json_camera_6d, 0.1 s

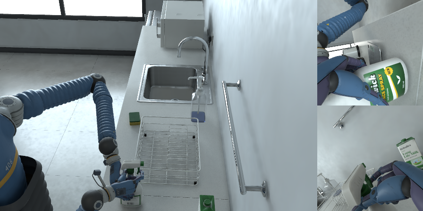R -116 284 1507, 20 -38 90, 98 9 -18, 38, tips 16 2 144, 15 77 142, 6 34 78, -9 32 69. L -122 392 1580, 72 67 17, 31 -54 78, 58, tips 15 -3 146, 22 -78 142, 6 -75 142, -11 -73 138. Camera 1309, 0 -82 -58
{"right": {"position": [-0.116, 0.284, 1.507], "rotation": [0.011, -0.920, -0.393, 0.980, 0.088, -0.178], "gripper": 0.038, "thumb": [0.016, 0.002, 0.144], "index": [0.015, 0.077, 0.142], "middle": [0.006, 0.034, 0.078], "ring": [-0.009, 0.032, 0.069]}, "left": {"position": [-0.122, 0.392, 1.580], "rotation": [-0.613, 0.510, 0.604, 0.315, -0.543, 0.778], "gripper": 0.058, "thumb": [0.015, -0.003, 0.146], "index": [0.022, -0.078, 0.142], "middle": [0.006, -0.075, 0.142], "ring": [-0.011, -0.073, 0.138]}}

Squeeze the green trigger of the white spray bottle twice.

{"right": {"position": [-0.115, 0.284, 1.507], "rotation": [0.010, -0.920, -0.393, 0.980, 0.087, -0.179], "gripper": 0.015, "thumb": [0.016, 0.043, 0.145], "index": [0.018, 0.040, 0.128], "middle": [0.006, 0.034, 0.074], "ring": [-0.009, 0.032, 0.065]}, "left": {"position": [-0.122, 0.392, 1.580], "rotation": [-0.613, 0.508, 0.605, 0.315, -0.545, 0.777], "gripper": 0.043, "thumb": [0.016, -0.039, 0.146], "index": [0.021, -0.052, 0.135], "middle": [0.006, -0.060, 0.137], "ring": [-0.010, -0.064, 0.136]}}
